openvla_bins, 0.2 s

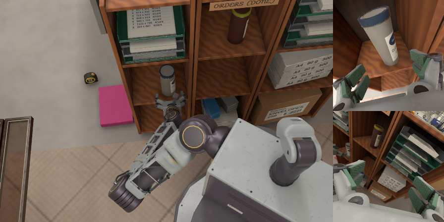R 608 -99 1123, -27 -55 79, 88 -47 -2, 112. L 16 -68 1662, -7 -49 87, 99 -12 2, 106. Camera 2007, -4 -44 -90

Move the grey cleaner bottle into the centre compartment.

128 128 128 128 128 128 255 123 120 134 132 132 134 243
